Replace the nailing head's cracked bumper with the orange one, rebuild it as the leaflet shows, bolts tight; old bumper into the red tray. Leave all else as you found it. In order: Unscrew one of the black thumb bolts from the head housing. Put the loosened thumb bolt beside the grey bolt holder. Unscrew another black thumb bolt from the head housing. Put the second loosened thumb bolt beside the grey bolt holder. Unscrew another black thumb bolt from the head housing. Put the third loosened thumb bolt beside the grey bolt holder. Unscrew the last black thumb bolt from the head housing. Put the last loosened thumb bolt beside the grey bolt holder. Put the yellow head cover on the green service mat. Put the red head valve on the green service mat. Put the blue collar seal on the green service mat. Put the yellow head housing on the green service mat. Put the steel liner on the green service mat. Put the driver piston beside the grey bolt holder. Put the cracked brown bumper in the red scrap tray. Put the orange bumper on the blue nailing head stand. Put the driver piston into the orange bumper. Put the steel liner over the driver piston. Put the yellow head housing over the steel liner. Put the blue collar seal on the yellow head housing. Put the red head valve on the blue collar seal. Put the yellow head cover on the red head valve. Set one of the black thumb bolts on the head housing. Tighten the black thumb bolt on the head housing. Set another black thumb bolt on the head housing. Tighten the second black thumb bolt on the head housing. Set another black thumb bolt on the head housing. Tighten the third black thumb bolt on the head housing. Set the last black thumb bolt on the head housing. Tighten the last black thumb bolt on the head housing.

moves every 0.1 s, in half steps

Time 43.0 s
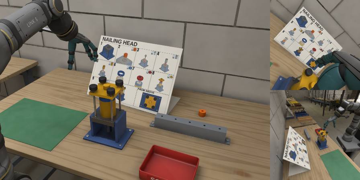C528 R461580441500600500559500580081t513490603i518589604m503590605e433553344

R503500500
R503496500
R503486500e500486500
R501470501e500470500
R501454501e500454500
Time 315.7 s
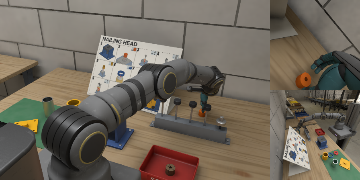C528 R578644477500600500528500596042t512512604i520567605m506566605e520575398

hold
hold
hold
R499512503t500505500i500495500m500495500
R500524504
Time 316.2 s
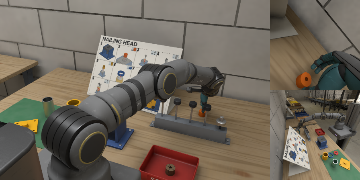C528 R578644477500600500527500596040t512513604i520566605m506566605e520576398

R500532504t500505500i500495500m500495500
R502532503t500505500i500495500m500495500
R501522502t500504500i500495500m500495500
Rt500504500i500495500m500495500
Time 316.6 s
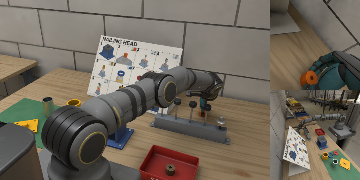C528 R578650477500600500527500596028t512519605i520559605m506559605e520582398

Rt500504500i500495500m500495500
Rt500499500i500495500m500495500
Rt500503499i499499499m500498499
Rt501510498i499497499m500496498
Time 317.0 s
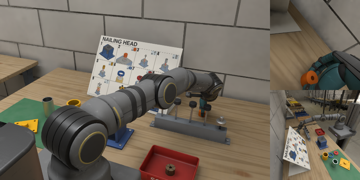C528 R578650477500600500527500596024t512518605i520555605m506555606e520582398

Rt502517495i499495498m499495497
Rt502518495i499493498m499493497
Ri499492498
R500496500t501515496m500492497
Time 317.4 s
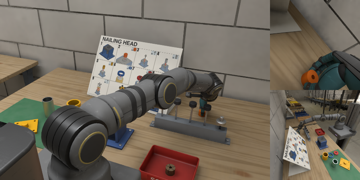C528 R578650477500600500527500596021t513522604i520556605m505555605e520582398

R500480500
R500462500
R500436500
R499418498
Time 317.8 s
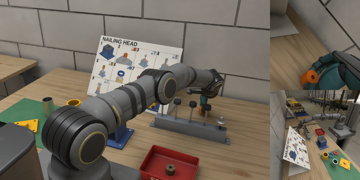C528 R578645477500600500528499596021t513522604i520556605m505555605e520578398

R499404498
R500400500
R500402500
R500402500
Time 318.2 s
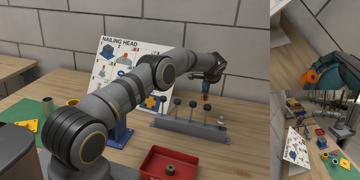C528 R578628477500600500527499596021t513522604i520556605m505555605e518568397

R499402498
R499404498
R502418499
R502438499
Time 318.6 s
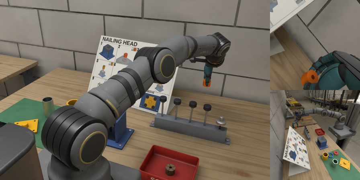C528 R578614477500600501527499596021t513522604i520556605m505555605e518563396

R502464499
hold
hold
R500500500
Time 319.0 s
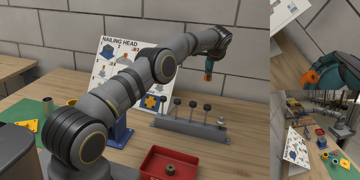C528 R578608477500600500527500596021t513522604i520556605m505555605e518563396

hold
B499500500
B490501500
B475502500
B461503500
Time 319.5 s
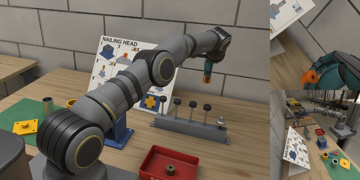C528 R575608472500600500527500596021t513522604i520556605m505555605e516563392

B455504500
B459504500
B472502500
hold
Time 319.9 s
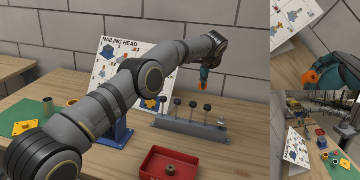C528 R568607459500600501527499596021t513522604i520556605m505555605e509563378

hold
hold
hold
hold
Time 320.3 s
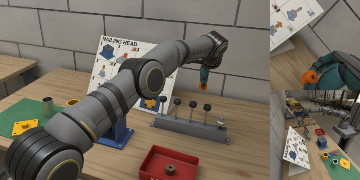C528 R569608459500600500527500596021t513522604i520556605m505555605e509563378

hold
hold
R481500496498494501500
R457502492498488501500t500515496
R420504486497480502500
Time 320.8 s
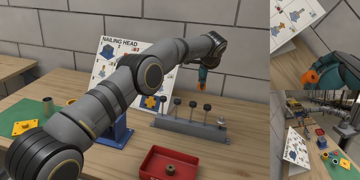C528 R566608458500600500525500597021t512522604i520556605m505555605e507559377

R393506480496472500500
R374508475496468500500
R367510472494464501500
R364512472494464501500
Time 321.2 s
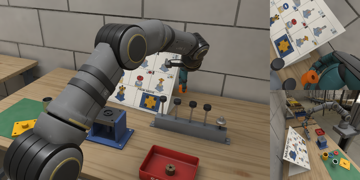C528 R547609455500600498508502600021t511522604i520555605m505555605e497542373

R365512473493464500500
R365514473493464500500
R367516472493464500500
R368522474494466501500
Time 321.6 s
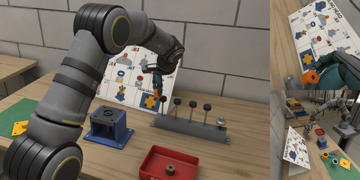C528 R526611451502600495489505599021t511522604i520555605m505555605e490532367

R368524474494466501500
R368528474493466500500
R370528473493466500500
R373528474494466499500
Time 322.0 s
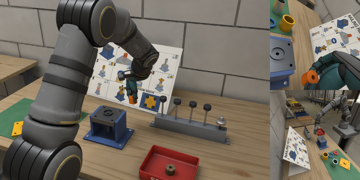C528 R500616445504600492467509594021t511522604i520555605m505555605e484528364

R379526477494468499500
R403524481496474500500
R430520487497482499500t503515496i499492498m500493498
R465514493498490501500
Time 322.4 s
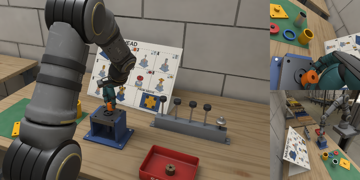C528 R482621442506599490452512587021t511522604i520555605m505555605e480526363

hold
hold
hold
hold
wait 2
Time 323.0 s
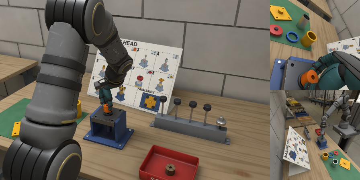C528 R481622441506599490450512586021t512522604i520556605m506555605e480526363

R503500501
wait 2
R503502498
R503506498503500501500
R503508498504500502500
R502508499
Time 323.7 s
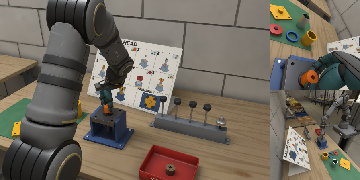C528 R481623441505599491450511586021t512522604i520556605m506555605e480527363

R501508502
R499506506
R496504509503500501500
R496504505507500503500
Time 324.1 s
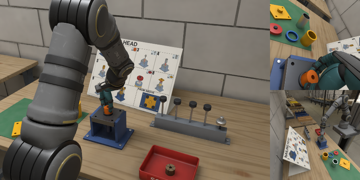C528 R481624442505600492450510586021t512522604i520556605m506555605e481527364

R500504500511500507500
R504506495515500509500e520500490
R507508493515500509500
R506508494511500507500
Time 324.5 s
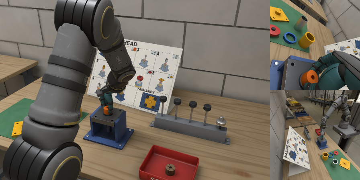C528 R481625442500600499450501586021t513521604i520555605m506555605e484527362

R504504495
hold
hold
hold
R502502499500498500500t501509498i499495498m500496498
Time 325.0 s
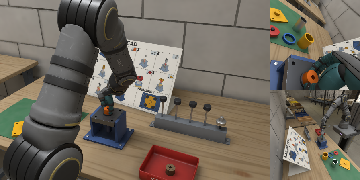C528 R481625442499600502450498586021t512522604i520555605m506555605e485527362

Rt500502500i500499500m500499500
R502500499t500499500i500501500m500501500
Rt500498500i500501500m500501500
R502492499t500498500i500502500m500502500
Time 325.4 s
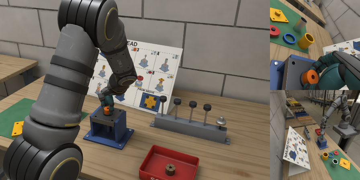C528 R481625441499600502449498586025t512520604i521558605m506557605e485527362

R500482500t500498500i500502500m500502500
R500470500t500493500i500508500m500509500
R500466500t500494500i500507500m500507500
R502474499t500496500
